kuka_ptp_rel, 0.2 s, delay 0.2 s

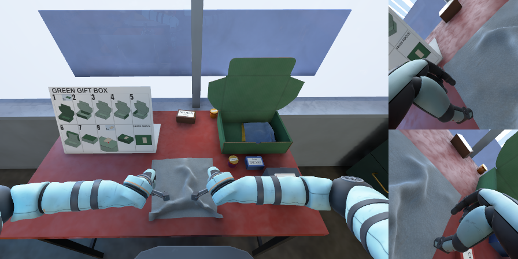R joints 45 34 -78 110 39 -97 120, 389 -65 845, 1 0 -100, 100 0 1, 31, tips 13 9 104, 13 70 105, 5 37 62. L joints 41 48 -78 118 37 -92 122, 381 153 845, 1 0 -100, -100 -9 -1, 32, tips 13 -9 105, 13 -69 105, 5 -37 62. Torso joints 339. Base. Head 0 45. Camera 95 0 1469, 68 0 -74, 0 -100 0

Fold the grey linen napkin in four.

R: PTP_REL {A1 -0.20, A2 -0.11, A3 -0.24, A4 -0.85, A5 -0.21, A6 1.08, A7 -0.51}
R: GRIP(32.3)
L: PTP_REL {A1 -0.54, A2 -0.60, A3 -0.12, A4 -0.68, A5 -0.61, A6 -0.13, A7 0.44}
L: GRIP(32.5)
